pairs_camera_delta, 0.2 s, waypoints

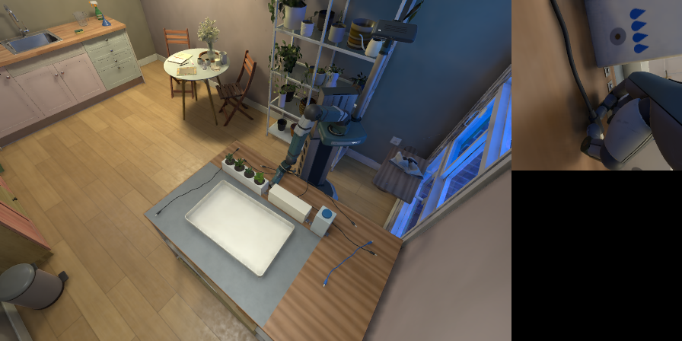R 105 94 1656, -49 38 78, -39 71 -59, 2, tips 18 33 106, 19 58 107, 7 43 68. Base. Camera 2159, 2 -63 -77

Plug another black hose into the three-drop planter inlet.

position x=+0 y=-3 z=-4 rotation rx=+0.1 ry=+0.0 rz=+0.1 grip=-2 thumb thumb_x=+0 thumb_y=+4 thumb_z=-2 index index_x=+1 index_y=-5 index_z=-3 middle middle_x=+0 middle_y=+0 middle_z=-2 | base forward=+0 left=+0 turn_left=+0.0
